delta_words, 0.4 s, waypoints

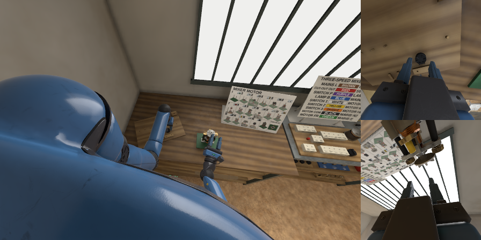R 217 736 332, 33 -14 93, -92 -26 29, 41. L -96 862 471, 0 100 0, 99 0 -15, 45. Base. Head 30 58. Camera 922, 0 85 53, 100 0 0

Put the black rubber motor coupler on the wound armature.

R left 27 down 93 near 34 tipnear 13 ccw 12 tipright 12 close 4 B500500500
